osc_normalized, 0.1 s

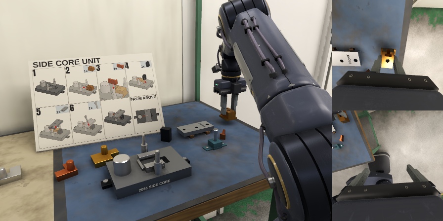R 394 -210 310, 0 0 -100, 0 -100 0, 110. L 616 29 52, 0 0 -100, 12 -99 0, 32. Base. Camera -128 448 363, 91 -22 -35, -24 -97 -3

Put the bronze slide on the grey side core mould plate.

[0.000, 0.000, 0.000, 0.000, 0.000, 0.000, -1.00, -0.004, -0.003, 0.063, 0.000, 0.000, 0.000, 0.98, 0.000, 0.000, 0.000]
